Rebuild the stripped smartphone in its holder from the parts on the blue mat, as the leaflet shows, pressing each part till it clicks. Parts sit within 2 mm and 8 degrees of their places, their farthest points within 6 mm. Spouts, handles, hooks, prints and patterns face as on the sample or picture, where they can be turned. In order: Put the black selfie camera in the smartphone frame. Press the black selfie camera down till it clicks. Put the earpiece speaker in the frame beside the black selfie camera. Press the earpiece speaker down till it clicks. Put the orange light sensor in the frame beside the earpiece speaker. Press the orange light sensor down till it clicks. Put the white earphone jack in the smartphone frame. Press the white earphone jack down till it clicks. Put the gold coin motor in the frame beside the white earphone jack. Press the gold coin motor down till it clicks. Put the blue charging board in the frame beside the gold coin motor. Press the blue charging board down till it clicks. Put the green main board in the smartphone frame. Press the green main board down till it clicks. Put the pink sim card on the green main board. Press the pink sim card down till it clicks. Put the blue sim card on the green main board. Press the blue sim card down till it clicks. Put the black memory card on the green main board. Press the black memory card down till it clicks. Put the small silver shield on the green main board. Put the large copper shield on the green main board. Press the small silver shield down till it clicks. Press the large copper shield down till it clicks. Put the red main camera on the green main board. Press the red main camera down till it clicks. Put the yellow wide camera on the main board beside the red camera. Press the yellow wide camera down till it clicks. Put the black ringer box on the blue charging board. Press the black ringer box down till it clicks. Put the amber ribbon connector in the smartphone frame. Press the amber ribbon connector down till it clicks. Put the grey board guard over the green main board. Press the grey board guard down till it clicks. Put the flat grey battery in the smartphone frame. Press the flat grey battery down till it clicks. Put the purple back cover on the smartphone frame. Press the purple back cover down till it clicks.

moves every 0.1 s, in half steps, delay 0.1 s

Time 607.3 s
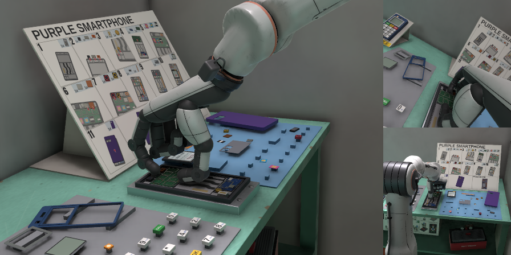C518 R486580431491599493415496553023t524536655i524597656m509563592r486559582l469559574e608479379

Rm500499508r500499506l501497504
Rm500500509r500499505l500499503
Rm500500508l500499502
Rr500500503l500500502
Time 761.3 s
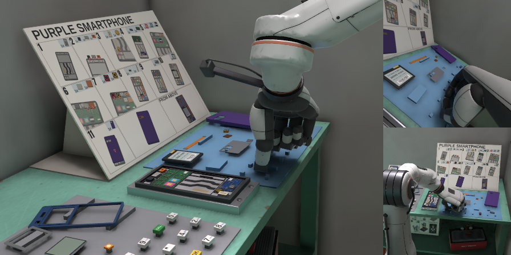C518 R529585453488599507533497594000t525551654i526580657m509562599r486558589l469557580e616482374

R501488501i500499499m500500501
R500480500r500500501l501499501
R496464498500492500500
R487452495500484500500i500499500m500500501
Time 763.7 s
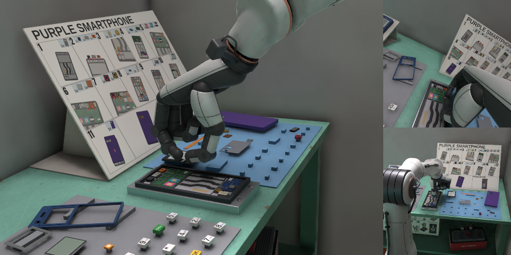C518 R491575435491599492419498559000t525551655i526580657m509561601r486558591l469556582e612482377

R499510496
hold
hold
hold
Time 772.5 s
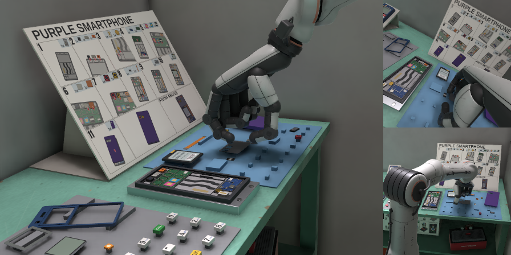C518 R520576459498598482413507549015t524540654i524591656m509562605r486557594l469556585e615482382

R493496507504504504500t500502500
R493498507504504504500t500503500i500498500
R493500507504504504500t500503500
R493498507504504504500t500503499i500496499m500500499r500500499l501500499
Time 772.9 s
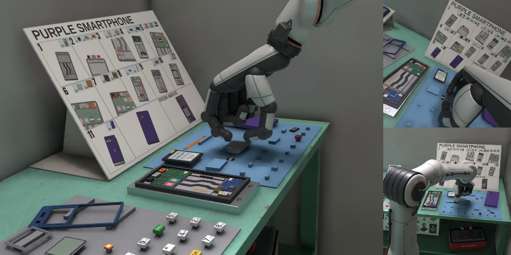C518 R518576461496599485414504552011t524543655i525588657m509562605r486557594l469556585e615482382

R493500507506504503500t500501500i500499500m499500500r499500500l501500500
R494500506506504503500t500502499i500497499m500500499r500500499l501500499
R494502506504504504500t500500501i500502501m500500501r500500501l500500501
R494504506503504503500i500501500
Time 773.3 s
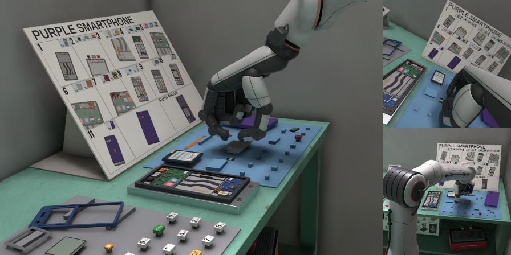C518 R516576463492599489416499554007t525546654i525586656m509562605r486557593l470556584e615482381

R494506506503504503500
R497506506503502503500
R500506503
hold
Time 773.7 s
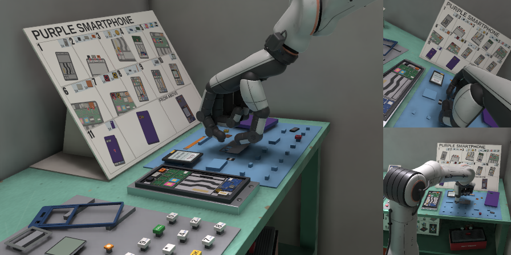C518 R515578464491599490417498556008t525545655i525587656m509562606r486557594l470556585e615482382

hold
hold
R501500499
hold
hold
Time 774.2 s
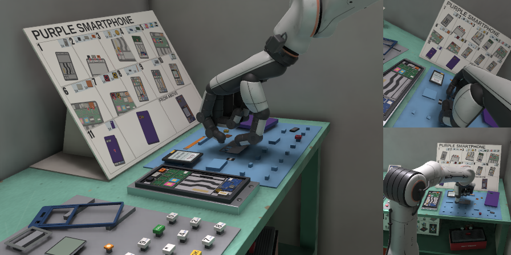C518 R515578464490599490417497556008t525545655i525587656m509562606r486557594l470556585e615482382

hold
R500506494500502500500
R499516490500506500500
R497524489500508500500
R499526490501508501500
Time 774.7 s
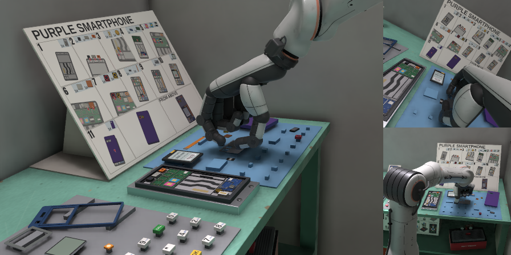C518 R514581463490599491419498558008t525545655i525587656m509562606r486557594l470556585e615482382

R500526494
R501520499
R503512500
hold
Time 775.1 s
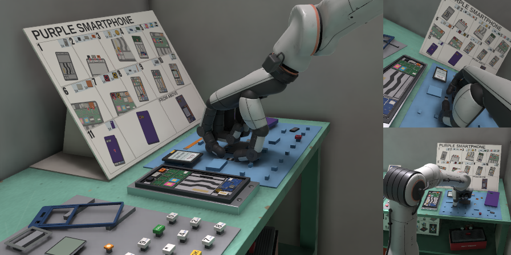C518 R514585462489599491420497560007t525546654i525587656m509562606r486557594l470556585e614482382

hold
Rt499502501i500498500
Rt499504501i500495500
hold
Ri500495500
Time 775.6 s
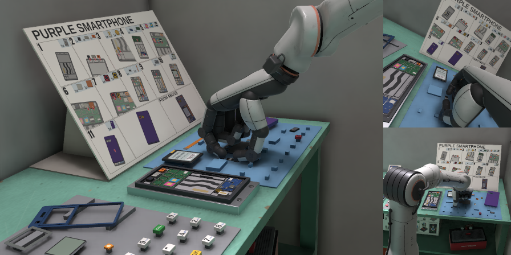C518 R514586462490599491420497560002t525550654i525584656m509562606r486557594l470556585e614482382

Rt500502500i501495500
hold
Rt500498500i500499499l500500499
Rt500501500i500498499m500500497r500500497l500500497
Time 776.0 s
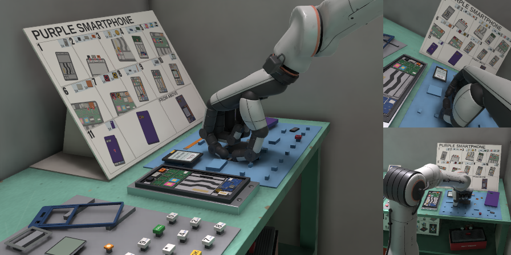C518 R514586462489599492420497560000t525551654i526580656m509562606r486557594l470556585e614482382

Rm500500496r500500496l501500496
Rm500499495r500500496
Rm500500496r500501496l501501497
hold
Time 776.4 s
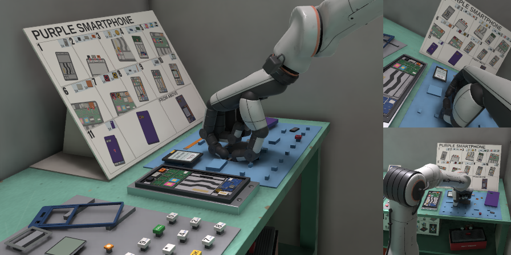C518 R514586462490599492420497560000t525551654i526580656m509562601r486557590l470556581e614482382

hold
R500502500496490501500t500502500i500497499
R497500500493480501500r499500500
R496498501494478503500t500503499m500500501r499500501l500499501
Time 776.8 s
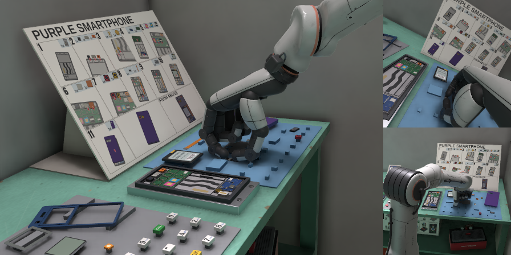C518 R514586462490599489417498556000t524551654i526580656m509562599r486558588l470557579e614483383

R497498503493482504500t500502499r500500501
R499498501496488504500t500501500i500499500m500500501r501500500l501500500
R500498500t500499500i500501500m500500499l500501499
Rt500498500i500502500r500500499
